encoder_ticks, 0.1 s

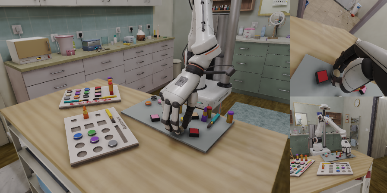R joints -31 12 113 -56 42 66, 598 229 38, 0 -1 -100, 97 -23 0, 22, tips 21 44 176, 33 87 178, 9 87 178, -14 57 86, -29 57 77. Torso joints 423. Base. Camera 1120 524 421, -69 -60 -40, -65 76 -3
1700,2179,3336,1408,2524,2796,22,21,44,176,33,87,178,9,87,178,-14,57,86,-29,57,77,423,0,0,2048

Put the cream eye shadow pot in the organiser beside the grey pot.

1710,2168,3315,1438,2540,2738,7,22,52,174,33,83,177,9,83,176,-15,58,83,-29,57,75,423,0,0,2048
